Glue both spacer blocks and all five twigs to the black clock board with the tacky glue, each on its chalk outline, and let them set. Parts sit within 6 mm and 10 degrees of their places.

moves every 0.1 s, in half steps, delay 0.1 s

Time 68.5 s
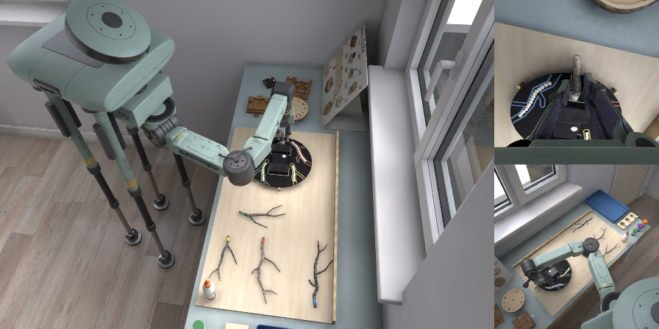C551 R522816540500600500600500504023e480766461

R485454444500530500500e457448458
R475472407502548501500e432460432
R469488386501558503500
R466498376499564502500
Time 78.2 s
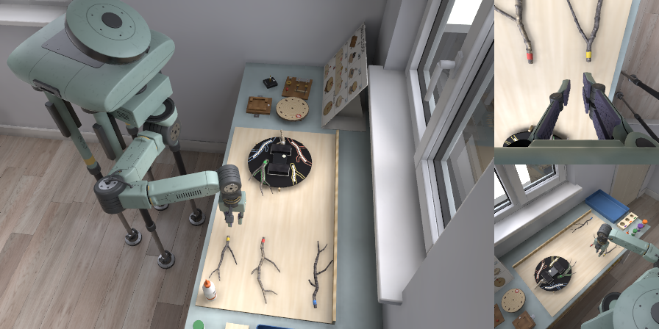C551 R472810434500600500401500511022e384753430

R456522407500506500500
R460526412
R469528430497502501500
R481526457497502501500
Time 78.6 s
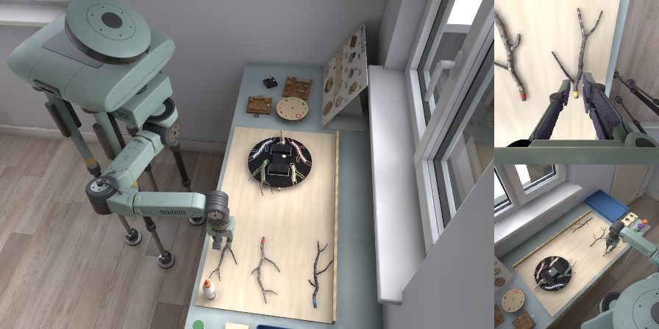C551 R463815414500600501401500515022e374758432

R491520478
R496510492
hold
hold
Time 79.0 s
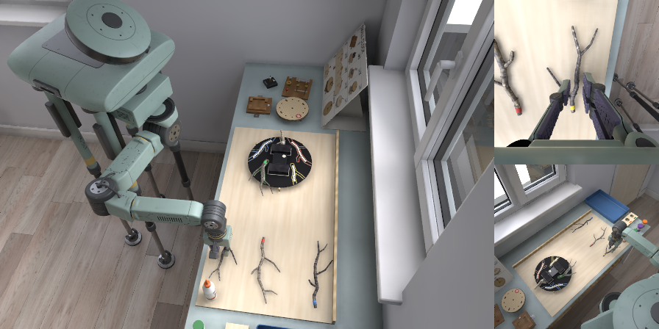C551 R461818411500600500401500515022e374760432

hold
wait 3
R502510501500502500500
R501520503
R501526503
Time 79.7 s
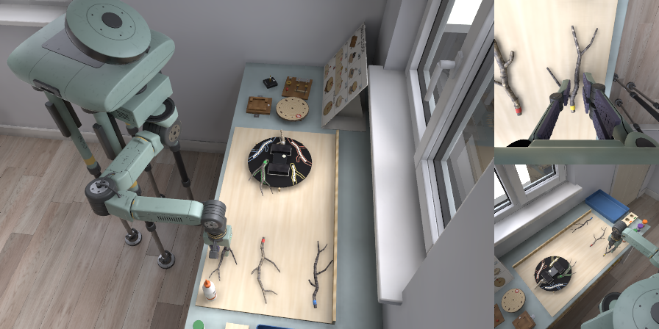C551 R461819411500600500401500516022e374760432

R500522500
R500514500
R500508500
hold
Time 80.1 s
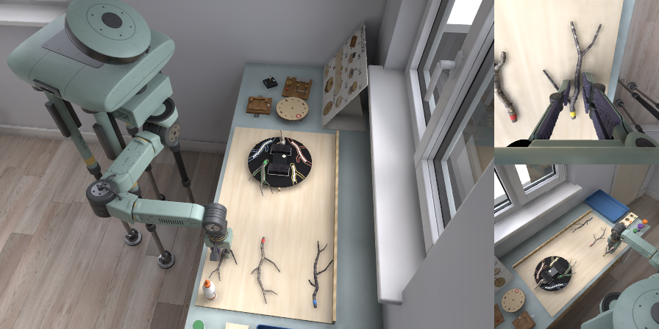C551 R462823411500600500401500516022e374762432

hold
R500500500500500500478
hold
hold
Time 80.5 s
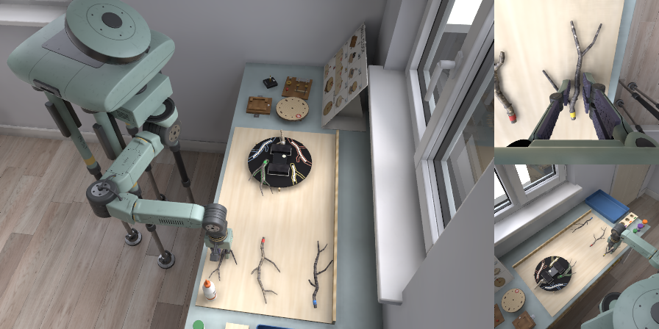C551 R462823411500600500401500516018e374762432

hold
hold
hold
hold
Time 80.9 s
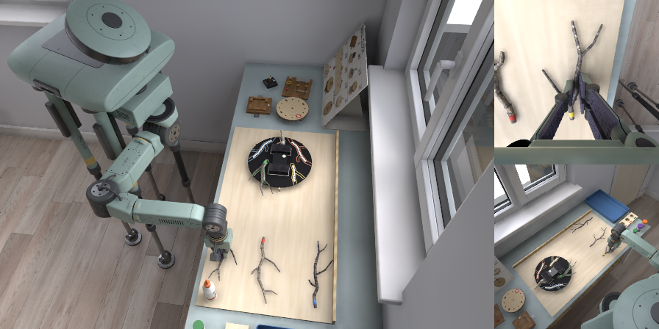C551 R462823411500600500401500516009e374762432

hold
hold
hold
R500488500
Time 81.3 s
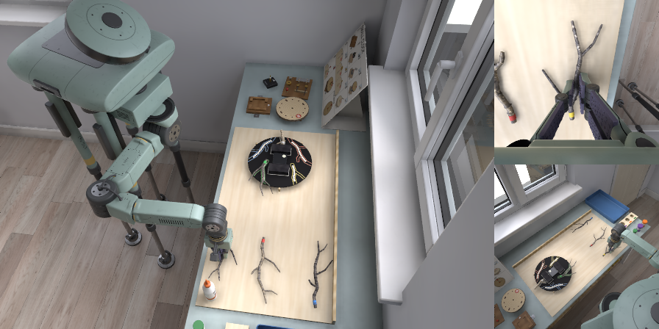C551 R462823411500600500401500516008e374762432

R500476500
R500460500e499488502
R502450505
R523450525500498500500
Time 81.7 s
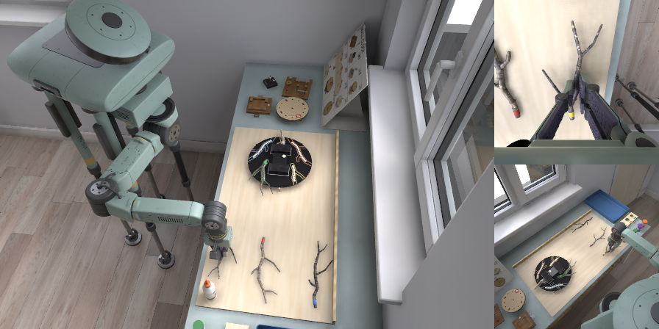C551 R462817411500600500401500516008e374759432

R546458550500494500500
R563470568500492500500
R567480576500492500500
R570486579500490500500
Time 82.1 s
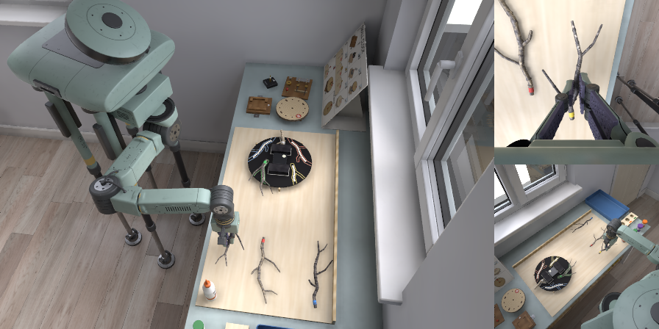C551 R470810420500600500401500513008e380755431

R572488581502490501500
R573490582503490499500
R573492582501492498500e579494491
R572494580501492498500
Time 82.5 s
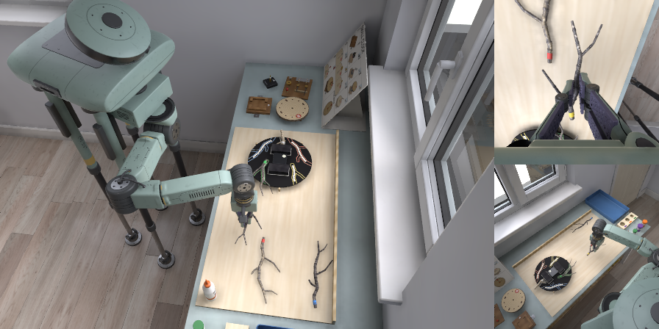C551 R485807437500600500400500506008e396751428

R570494579500490500500
R572496580500490500500
R572498581501490498500
R572500581501492498500
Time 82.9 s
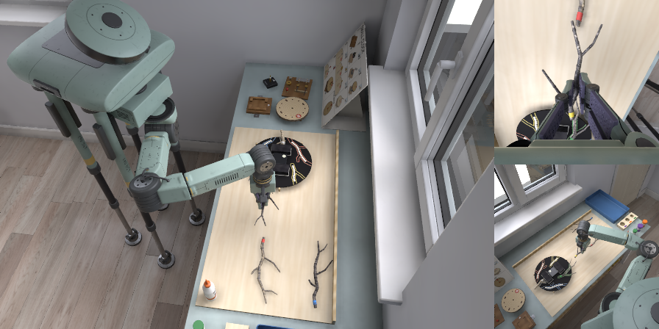C551 R503806457499600500400499498008e419748429

R572502581501492498500
R572504580500492500500e593506523
R572506580500490500500e595508530
R568510574501490498500
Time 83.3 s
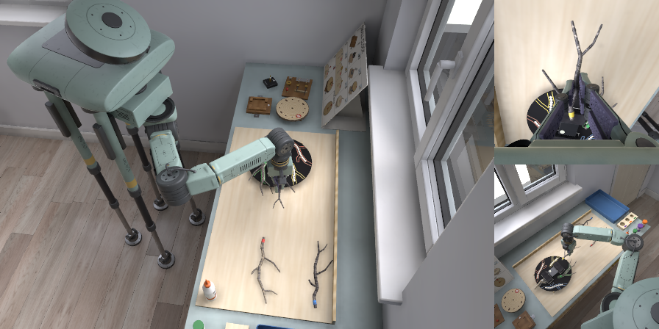C551 R516806472500600500400500493008e435748433

R562514567501492498500
R546518552501494498500
R526520530
R511514512
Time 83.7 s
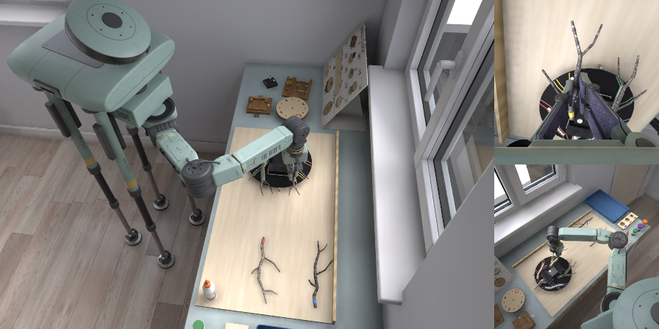C551 R529809486500600500401499487008e451749440

hold
R500500500
hold
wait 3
R500512500
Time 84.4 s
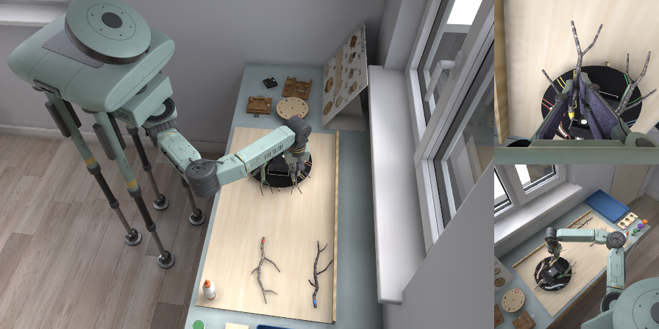C551 R530811487500600500401500487008e453750440

R500524500
R500530500
R500530500
R498524499
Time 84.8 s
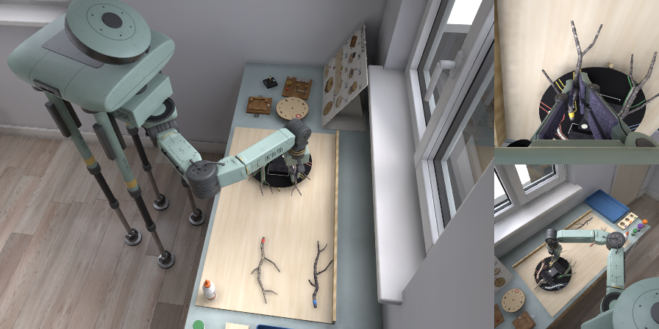C551 R530815487500600500401500487008e453752440

R500518500
R501512498
R500508500
hold
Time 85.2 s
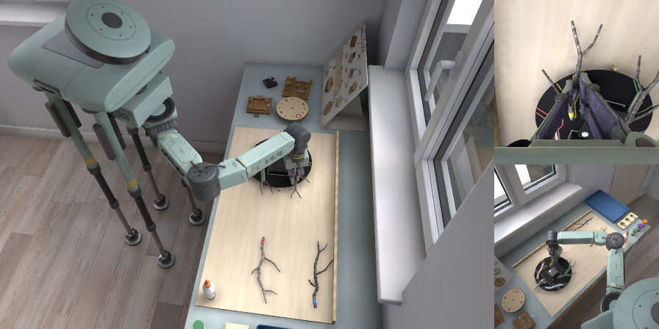C551 R530819487500600500401500487008e453754440

hold
R500504500500500500510
R500504500500500500509
hold
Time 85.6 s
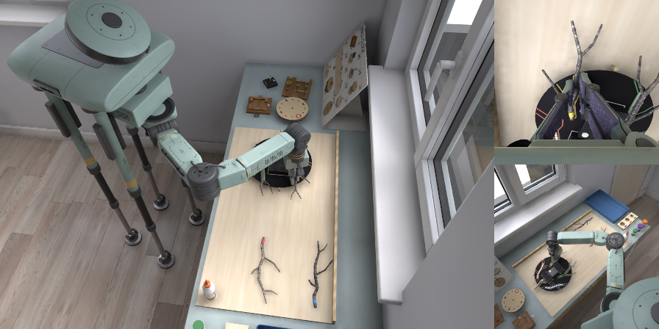C551 R530819487500600500401500487010e453754439

hold
hold
hold
R498498499
R498486499
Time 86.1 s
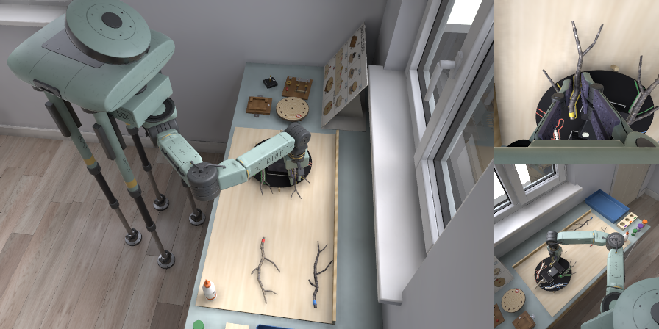C551 R530819487501600500401501487017e453754440

R498466499
R500446500
R494444481500498500504
R482458447500496500500
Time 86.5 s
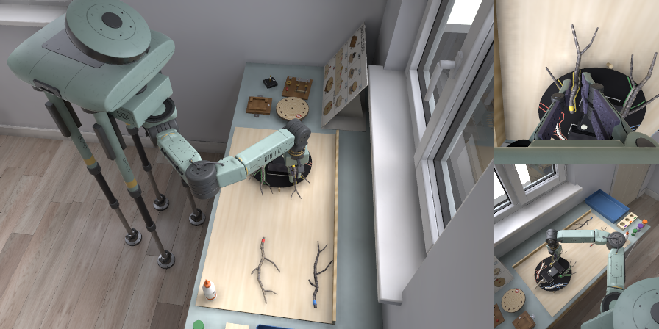C551 R530811487501600500401501486017e452749440

R470474416500494500500
R465486399499492502500e437506468
R463494392499492502500e433516467
R463500392500492500500e434514471
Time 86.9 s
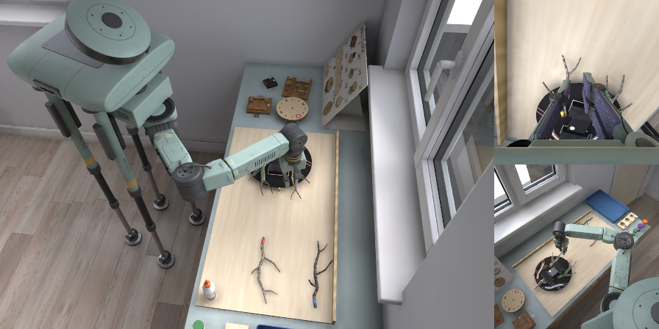C551 R525806472500600500402500482021e442749435

R462504394500492500500
R463504392500492500500
R463506392500494500500
R463508392499494502500
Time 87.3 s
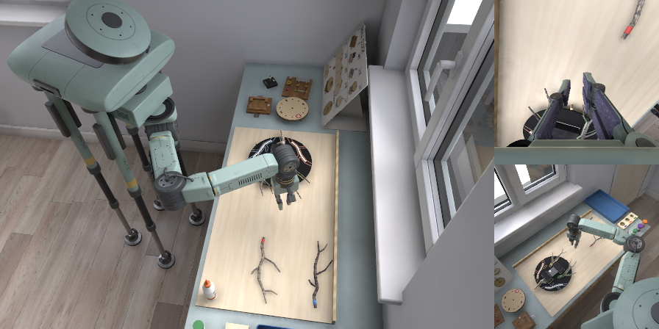C551 R516806446501600501403501476021e425753429

R463510392497492501500
R464512395498492499500
R463512392500492500500
R463512397500492500500
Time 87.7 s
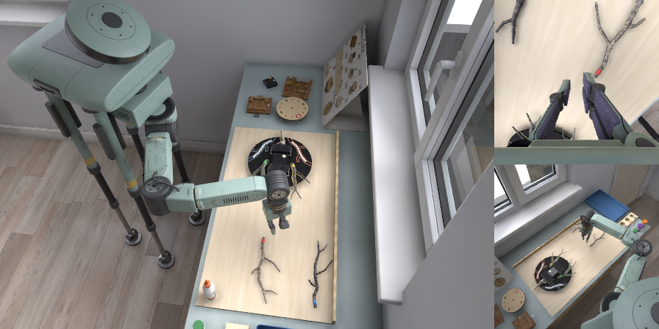C551 R508808426500600500404500471021e418754427

R462516394498492499500
R463518392498492499500
R465520399497494501500
R465524404497494501500
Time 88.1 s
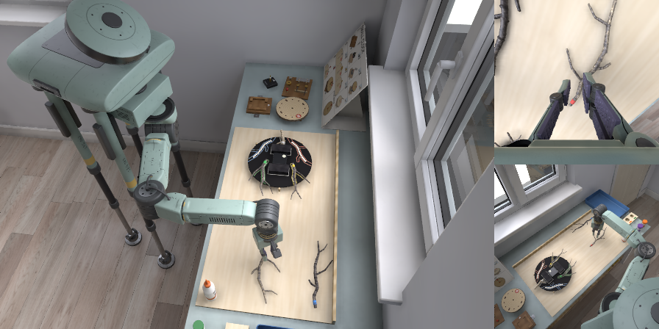C551 R499812400500600501406501465021e413758426

R473526423498494499500
R481528445
R492520474500498500500
hold
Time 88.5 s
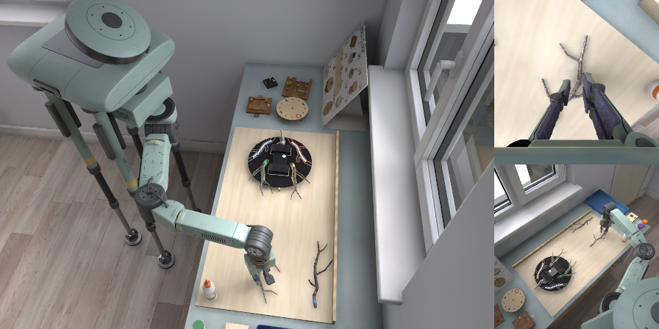C551 R494818386500600501407500462021e413761426

hold
R502500501
hold
hold
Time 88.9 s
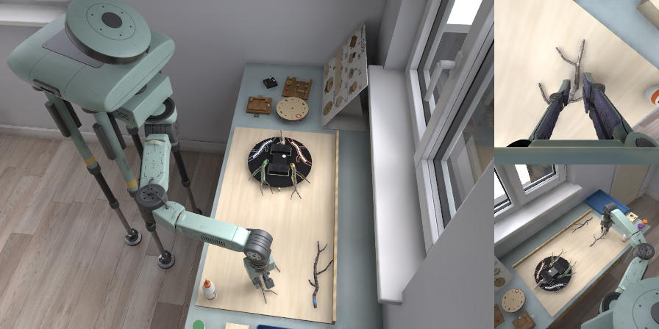C551 R494818385500600500408500462021e413761426

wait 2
R499510502
R498520506500502500500
R499526504
R500522500
